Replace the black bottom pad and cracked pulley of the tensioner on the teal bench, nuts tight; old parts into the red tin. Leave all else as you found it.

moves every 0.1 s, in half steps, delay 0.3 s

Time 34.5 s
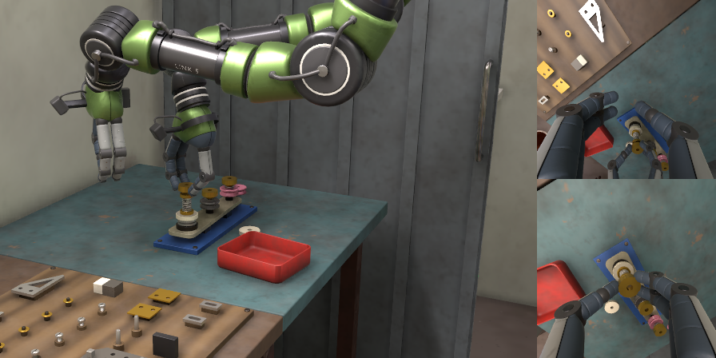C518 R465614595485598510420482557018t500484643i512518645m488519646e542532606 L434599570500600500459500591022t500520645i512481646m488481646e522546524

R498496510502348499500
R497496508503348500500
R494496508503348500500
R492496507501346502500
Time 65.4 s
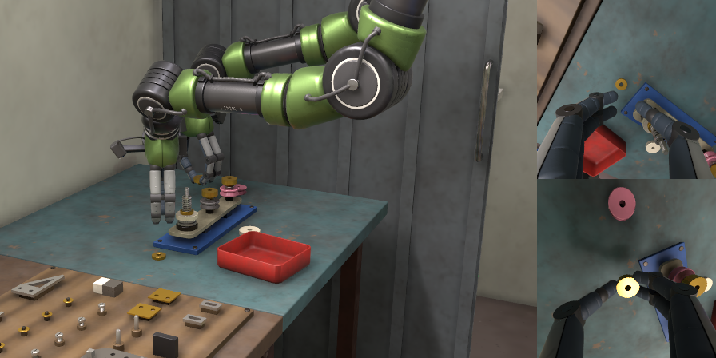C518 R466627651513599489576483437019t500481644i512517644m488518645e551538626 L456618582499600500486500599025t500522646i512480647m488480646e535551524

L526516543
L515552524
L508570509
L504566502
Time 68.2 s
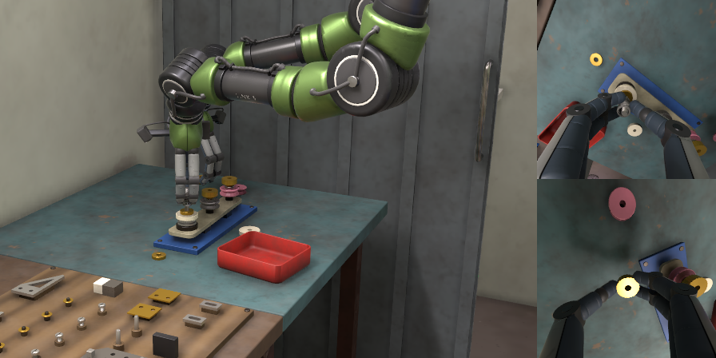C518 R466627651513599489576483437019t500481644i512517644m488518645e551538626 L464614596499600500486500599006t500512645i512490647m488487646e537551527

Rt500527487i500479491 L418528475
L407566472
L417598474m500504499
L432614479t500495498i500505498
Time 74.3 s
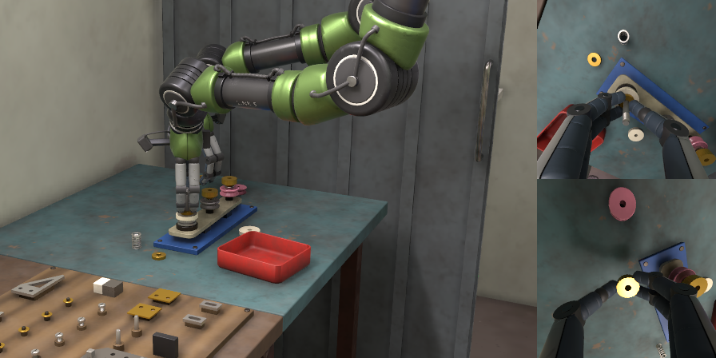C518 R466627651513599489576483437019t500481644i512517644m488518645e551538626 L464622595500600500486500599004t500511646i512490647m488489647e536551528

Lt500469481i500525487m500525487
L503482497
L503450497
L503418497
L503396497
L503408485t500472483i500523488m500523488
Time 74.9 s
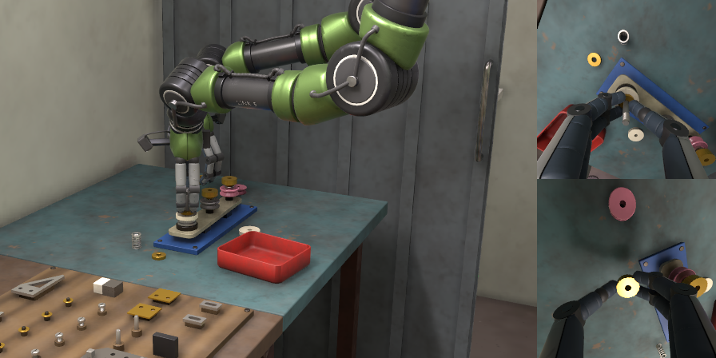C518 R466627651513599489576483437019t500481644i512517644m488518645e551538626 L464621596500600500486500599004t500511646i512490647m488489647e536551528

L500442457t500475485i500521489m500520490
L500492429t500472483i500523488m500523488
L499540406t500477487i500519490m500519491
L498580402t500477488i500519491m500518491
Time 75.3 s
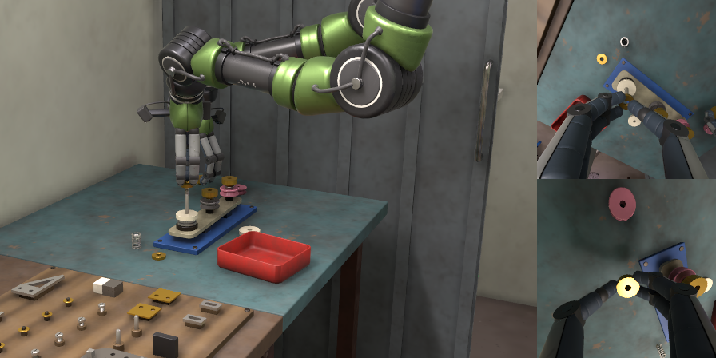C518 R466627651513599489576483437019t500481644i512517644m488518645e551538625 L464607595499600500486500599004t500511646i512490647m488489647e538551527

L498608412
L501620433
L502620459
L503602479t500475486i500521490m500521490
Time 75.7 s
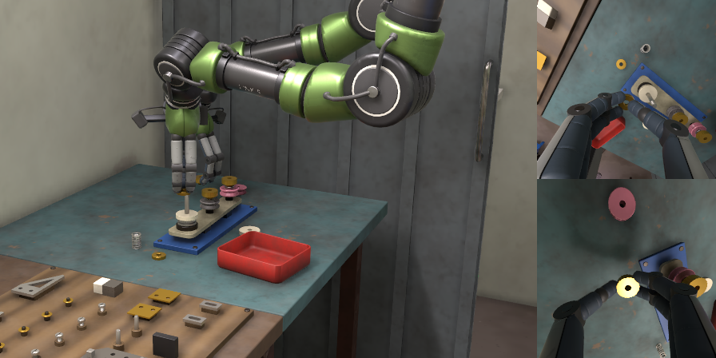C518 R466627651513599489576483437019t500481644i512517644m488518645e551538626 L463610581500600500486500599004t500510645i512490647m488488647e542553521

L501572492t500472483i500523487m500523488
L500542497t500475485i500520489m500520489
L502520499500500500500t500488493i500509494m500509494
Lt500504499i500496499m500497499
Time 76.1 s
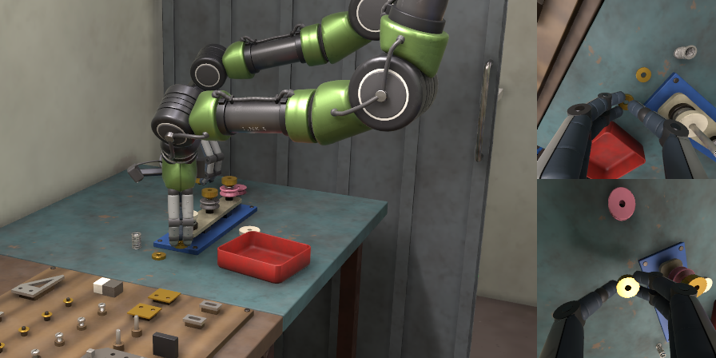C518 R466627651513599489576483437019t500481644i512517644m488518645e551538626 L463630572500600500486500599004t500510645i512490647m488488647e542553519

Lt500510501i500491500m500493500
Lt500512501i500490500m500492500
Lt500508501i500493500
Lt500503500i500498500m500497500
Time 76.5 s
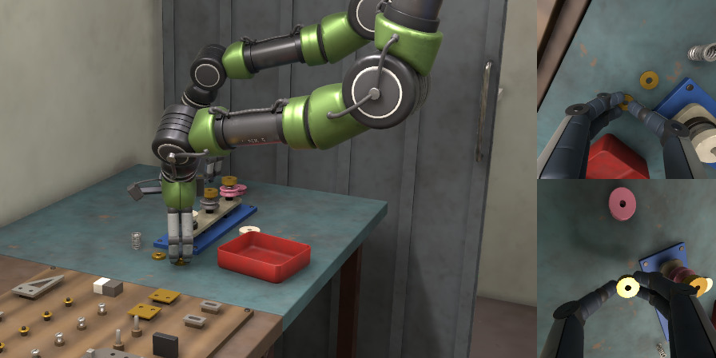C518 R466627651513599489576483437019t500481644i512517644m488518645e551538626 L463636572500600500486500599005t500511644i512489646m488488646e540553520

hold
hold
hold
hold
hold
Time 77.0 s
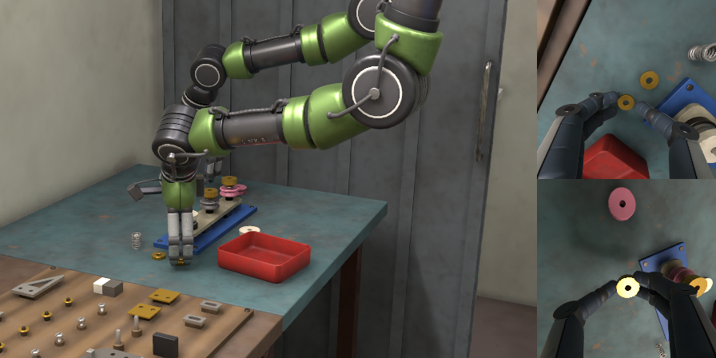C518 R466627651513599489576483437019t500481644i512517644m488518645e551538626 L463636572500600500486500599023t500521645i512481647m488480646e540553520

L503500500
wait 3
L501464502
L501428507
L503394521
L504378536t500505500i500495500m500496500
L504376560t500508500i500491500m500492500
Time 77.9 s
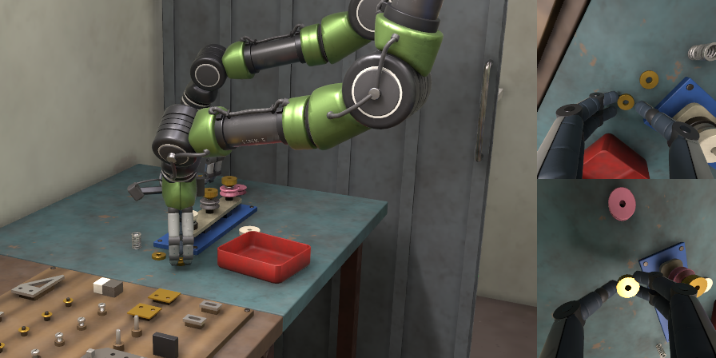C518 R466627651513599489576483437019t500481644i512517644m488518645e551538626 L463635572500600500486500599023t500521645i512481647m488480646e540553520

L503386577i500492500
L503412590
L504444591
L506490571
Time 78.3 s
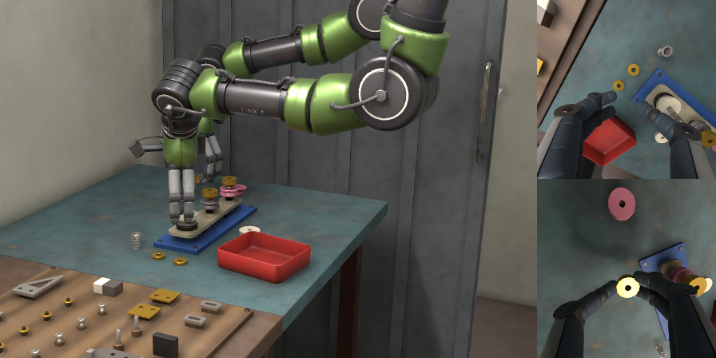C518 R466627651513599489576483437019t500481644i512517644m488518645e551538626 L463616578500600500486500599031t500525645i512477647m488477646e542553520

L503532547
L503572521
L502592509
L503586500
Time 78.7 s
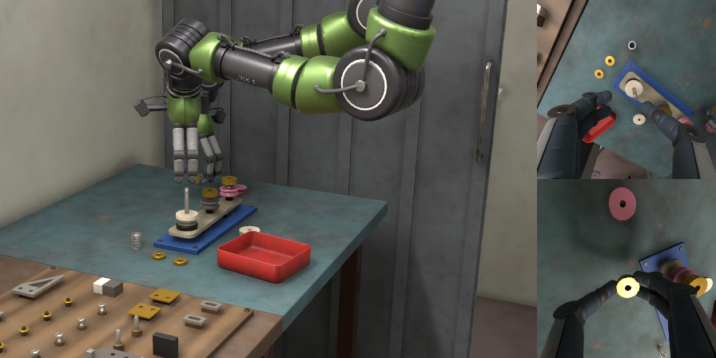C518 R466627651513599489576483437019t500481644i512517644m488518645e551538626 L464605593500600500486500599039t500529645i512472647m488472646e538551526

L503564497
L503536497
hold
hold
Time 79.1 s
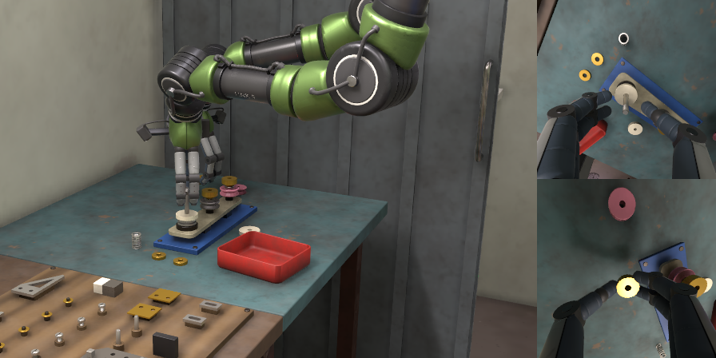C518 R466627651513599489576483437019t500481644i512517644m488518645e551538625 L464619596500600499486501599040t500529645i512472647m488472646e536550528

Lt500496500i500504500m500504500
Lt500495500i500505500
Lt500495500i500505500m500504500
Lt500495500i500505500m500504500
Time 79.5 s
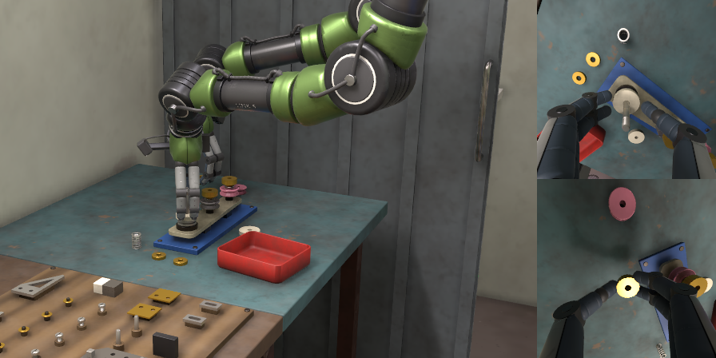C518 R466627651513599489576483437019t500481644i512517644m488518645e551538626 L464623595500600500486500599040t500529645i512472647m488472646e535550528

Lt500495500i500505500m500504500
Lt500495500i500505500m500504500
Lt500495500i500505500m500504500
Lt500495500i500505500m500504500
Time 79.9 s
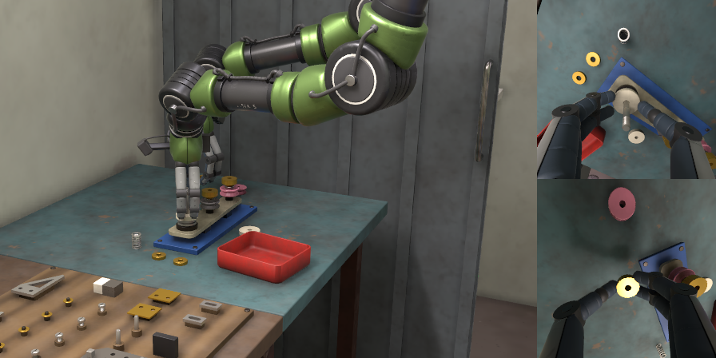C518 R466627651513599489576483437019t500481644i512517644m488518645e551538626 L464623595500600500486500599029t500523645i512477647m488477646e536550528

Lt500495500i500501500m500504500
Lt500494498i500505498m500504499
Lt500483492i500515494m500513495
Lt500473485i500523490m500522491
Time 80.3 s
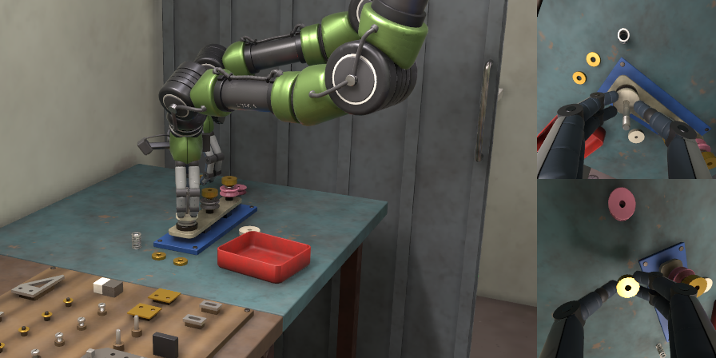C518 R466627651513599489576483437019t500481644i512517644m488518645e551538626 L464623595500600500486500599021t500518646i512481647m488480647e536550528

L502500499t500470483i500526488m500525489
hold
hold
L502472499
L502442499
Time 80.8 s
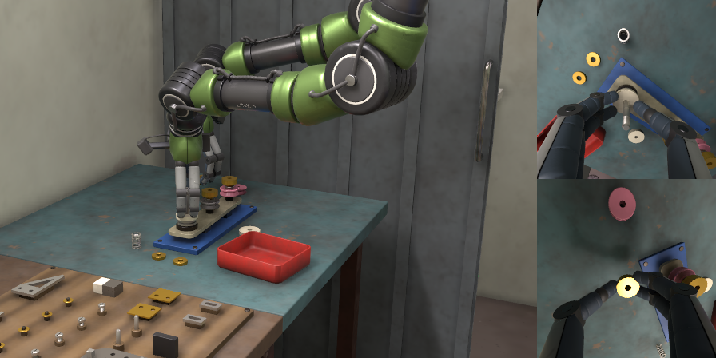C518 R466627651513599489576483437019t500481644i512517644m488518645e551538626 L464623595500600500486500599020t500518645i512480647m488480647e535550528

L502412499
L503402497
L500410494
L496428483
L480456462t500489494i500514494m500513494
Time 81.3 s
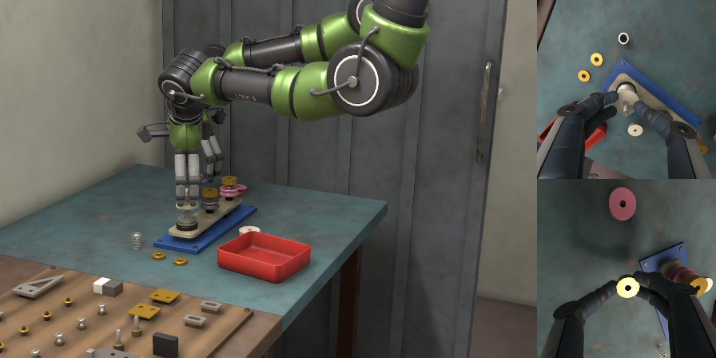C518 R466627651513599489576483437019t500481644i512517644m488518645e551538626 L464616595500600500486500599020t500518645i512481647m488480647e537551527

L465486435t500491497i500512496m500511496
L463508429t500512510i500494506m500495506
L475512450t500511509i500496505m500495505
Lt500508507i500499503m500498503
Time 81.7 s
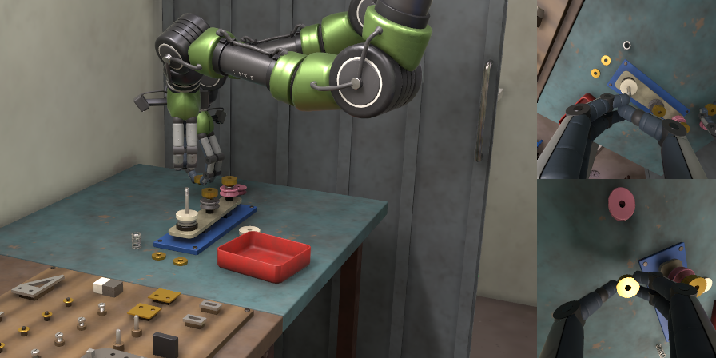C518 R466627651513599489576483437019t500481644i512517644m488518645e551538626 L463603593500600500486500599000t500498636i512496641m488495641e537551526

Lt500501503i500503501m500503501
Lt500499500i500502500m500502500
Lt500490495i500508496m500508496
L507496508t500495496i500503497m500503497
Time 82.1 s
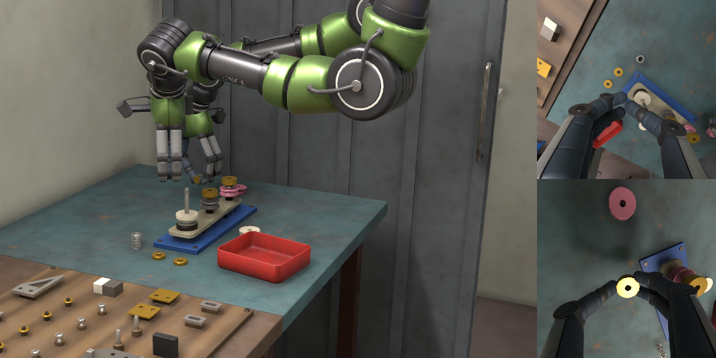C518 R466627651513599489576483437019t500481644i512517644m488518645e551538626 L458604584500600500486500599000t500507645i512493646m488492646e536551524

L510492515t500509500i500490500m500490500
L515490524t500522502i500479502m500479502
L518490527t500524502i500478502m500478502
L518494530
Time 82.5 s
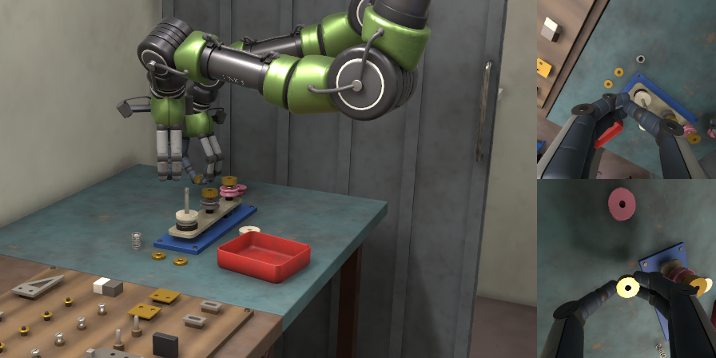C518 R466627651513599489576483437019t500481644i512517644m488518645e551538626 L458604584500600500486500599000t500504644i512496645m488496645e536551524

L516498528
L516506528
L516514525
L515520524
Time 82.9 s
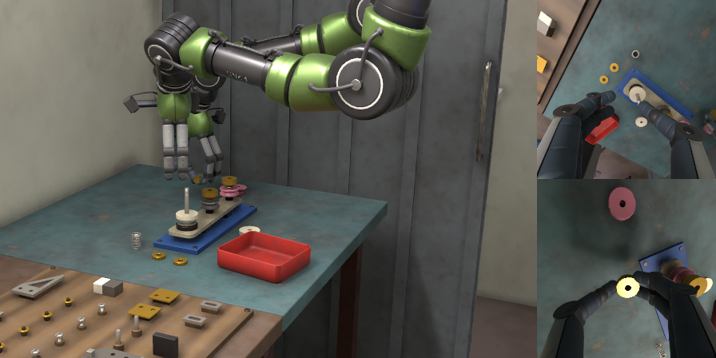C518 R466627651513599489576483437019t500481644i512517644m488518645e551538626 L460603588500600500486500599035t500527645i512475647m488475647e536551525

L515520524
L512516516
L508508509
hold
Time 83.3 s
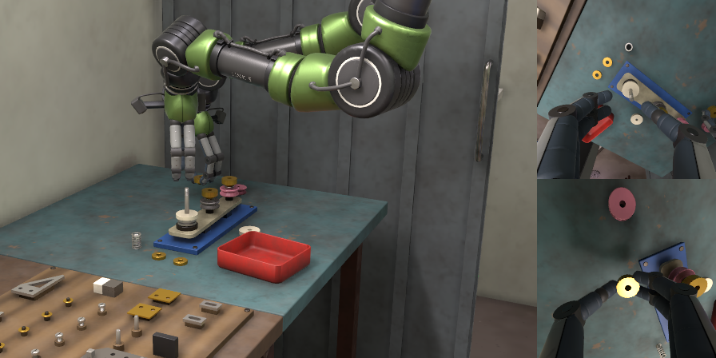C518 R466627651513599489576483437019t500481644i512517644m488518645e551538626 L463605593500600500486500599040t500529645i512472647m488472647e537551527

hold
hold
L502524499
L502550499
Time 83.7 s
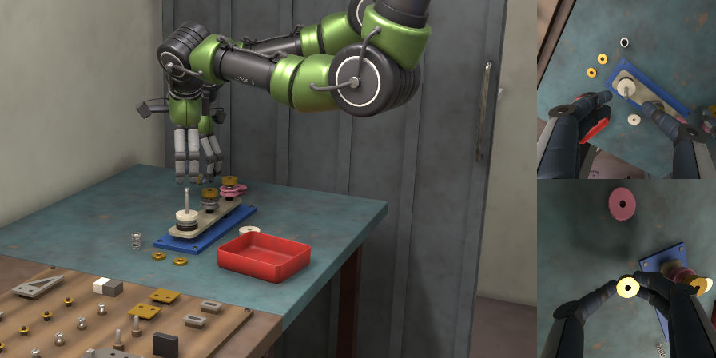C518 R466627651513599489576483437019t500481644i512517644m488518645e551538626 L464607596500600500486500599040t500529645i512472647m488472647e537551527

L502572499
L502576499
L502564499
L503546497
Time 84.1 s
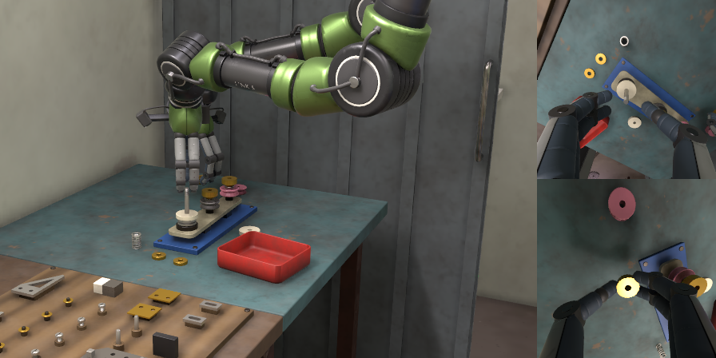C518 R466627651513599489576483437019t500481644i512517644m488518645e551538626 L464612595500600500486500599040t500529645i512472647m488472647e537551527

L503524497
L503510497
hold
Lt500496501i500505500m500505500
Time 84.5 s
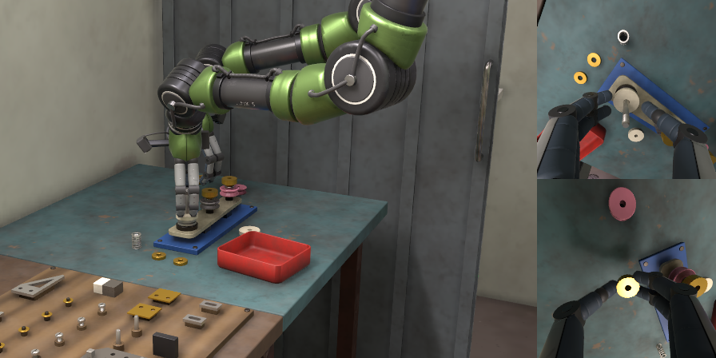C518 R466627651513599489576483437019t500481644i512517644m488518645e551538626 L464623595500600500486500599040t500529645i512472647m488472647e535550528

Lt500495501i500506500
Lt500495500i500506500m500506500
Lt500494500i500506500m500506500
Lt500494500i500506500m500506500
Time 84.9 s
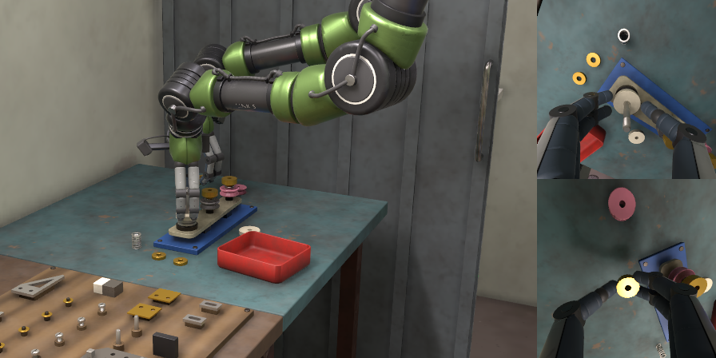C518 R466627651513599489576483437019t500481644i512517644m488518645e551538626 L464624595500600500486500599036t500528646i512474647m488474647e535550528

Lt500499500i500506500m500506500
Li500501499m500506499
Lm500506499
Lt500492497i500506498m500506498
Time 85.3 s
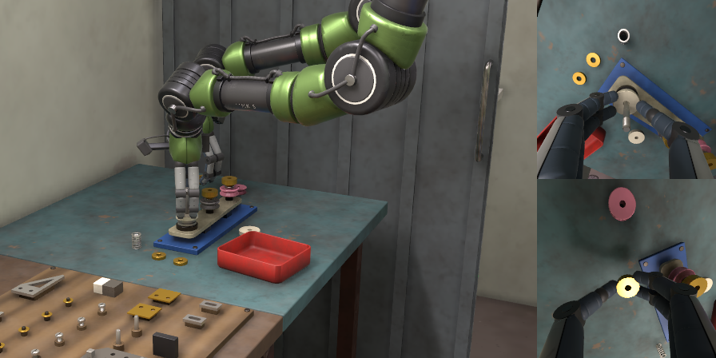C518 R466627651513599489576483437019t500481644i512517644m488518645e551538626 L464623595500600500486500599024t500521646i512481647m488480647e535550528

Lt500480492i500515495m500514495
Lt500471486i500523491m500522490
Lt500469484i500525489m500525489
hold
hold
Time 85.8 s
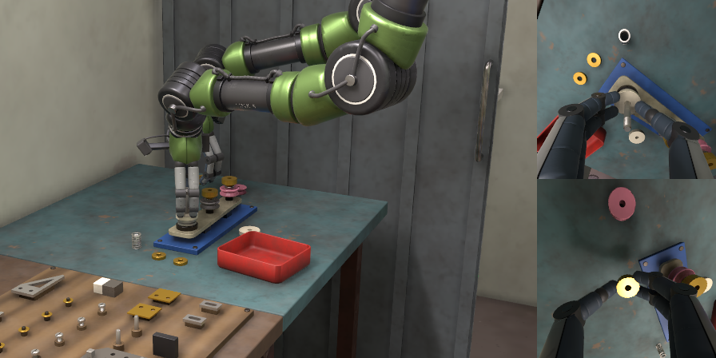C518 R466627651513599489576483437019t500481644i512517644m488518645e551538626 L464623595500600500486500599020t500520645i512483647m488482647e535550528

L503472500
L503442500
L501412502501500502500
L502402499
L500408494
L494426484
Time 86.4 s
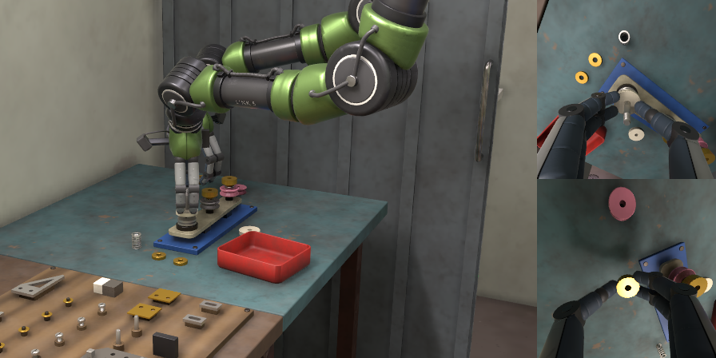C518 R466627651513599489576483437019t500481644i512517644m488518645e551538626 L464620595500600500486500599020t500520645i512482647m488481647e536551528

L480456459
L467484434
L456516411
L451542403
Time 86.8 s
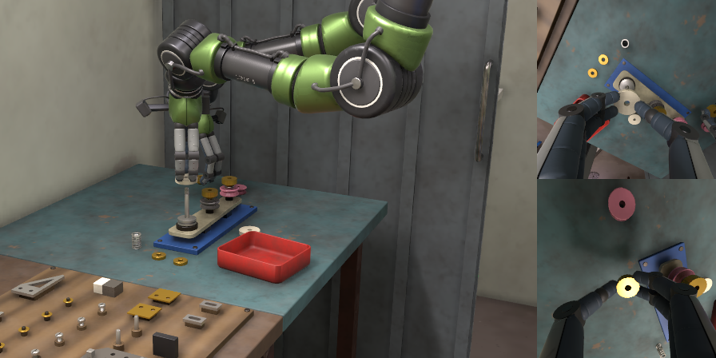C518 R466627651513599489576483437019t500481644i512517644m488518645e551538626 L464605594499600500486500599020t500519645i512482647m488481647e537551527

L452566404
L456582414
L466596429
L474602446
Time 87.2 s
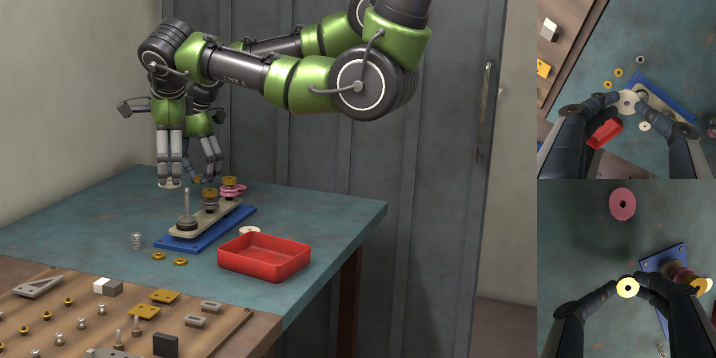C518 R466627651513599489576483437019t500481644i512517644m488518645e551538626 L456606582500600500486500599020t500519645i512482647m488481647e536551523

L483600465
L493592480
L498568491
L502546496t500470485
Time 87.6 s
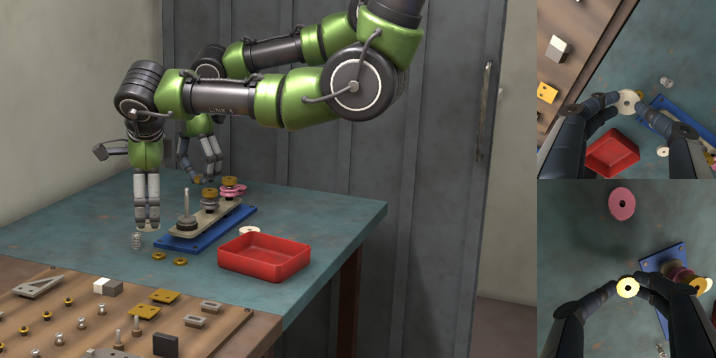C518 R466627651513599489576483437019t500481644i512517644m488518645e551538626 L449621569500600500486500599020t500519645i512482647m488481647e532550521

L503522500t500478490i500517492m500517492
L503510500t500495497i500502497m500503497
Lt500508500i500491499m500492499
Lt500511501i500489500m500490500
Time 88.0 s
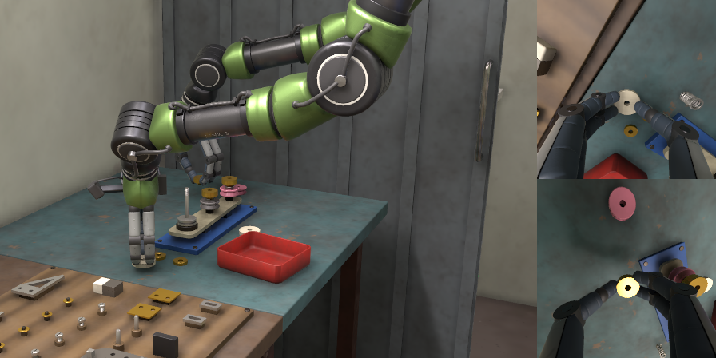C518 R466627651513599489576483437019t500481644i512517644m488518645e551538625 L448635566500600500486500599020t500519645i512482647m488481647e528549522

Lt500511502i500489501m500490501
Lt500505501i500495501m500495500
Lm500499500
hold
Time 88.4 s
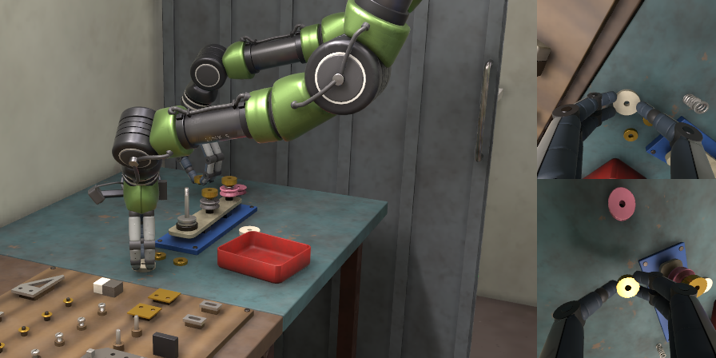C518 R466627651513599489576483437019t500481644i512517644m488518645e551538625 L448636566500600500486500599031t500525644i512476646m488476646e527549522

Li500501500
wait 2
L504468502
L505436506
L511406519
L521396534t500496500i500504500m500504500
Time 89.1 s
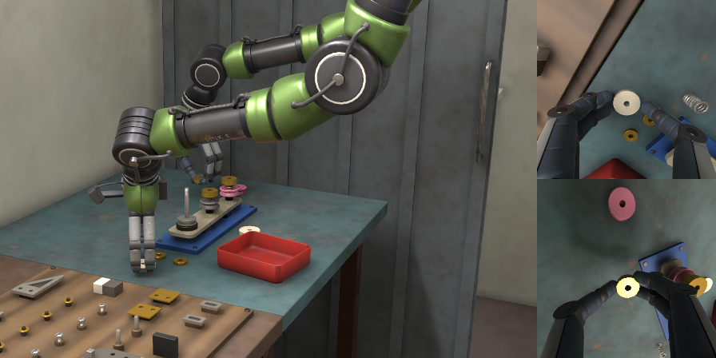C518 R466627651513599489576483437019t500481644i512517644m488518645e551538626 L448635566500600500486500599040t500530646i512472647m488472647e528549522

L534398555t500492498i500506499m500505499
L541404573t500497500i500503500m500503500
L550418589t500491498i500507499m500507499
L553434599t500501501i500499501m500500501
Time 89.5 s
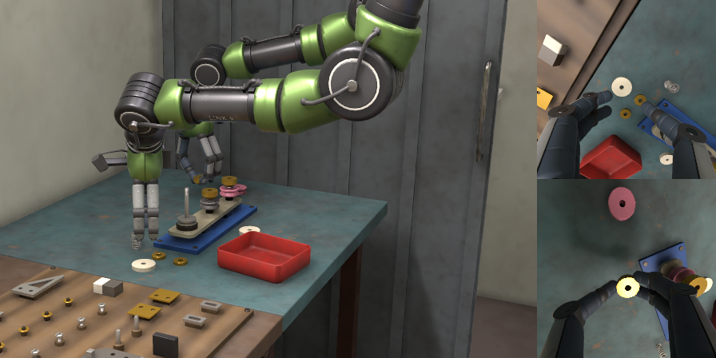C518 R466627651513599489576483437019t500481644i512517644m488518645e551538626 L450621570499600500486500599037t500528645i512474647m488474646e532550521

L554462596t500502501
L549488587i500497500
L535520559i500499500
L520548533m500499500
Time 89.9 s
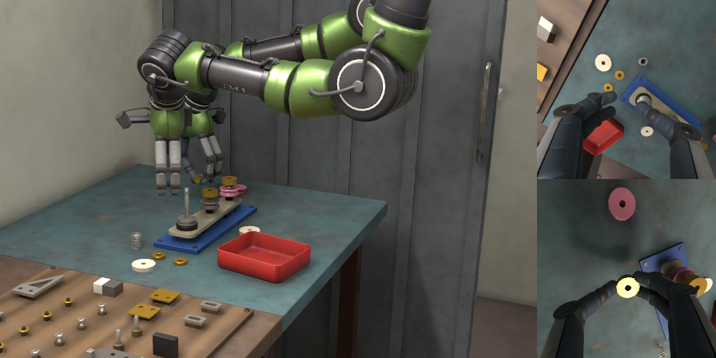C518 R466627651513599489576483437019t500481644i512517644m488518645e551538626 L458608585499600500486500599027t500522645i512478647m488478646e536551524

L509576511
L504588502
L503578500
L502558499
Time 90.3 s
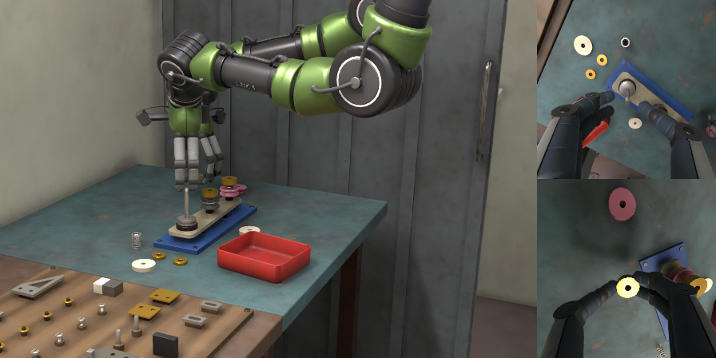C518 R466627651513599489576483437019t500481644i512517644m488518645e551538625 L464612595500600500486500599032t500525646i512476647m488476647e537551527

L502532499
hold
hold
Lt500495500i500505500m500505500
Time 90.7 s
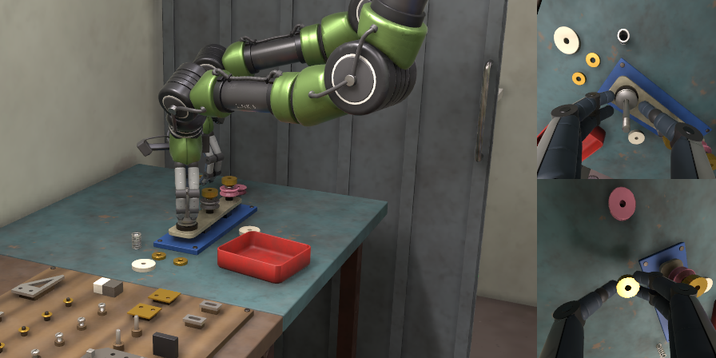C518 R466627651513599489576483437019t500481644i512517644m488518645e551538626 L464625595500600500486500599032t500525646i512476647m488475647e535550528

Lm500506500
Lt500495500i500505500m500506500
Lt500495500i500505500m500506500
Lt500497500i500505500m500506500
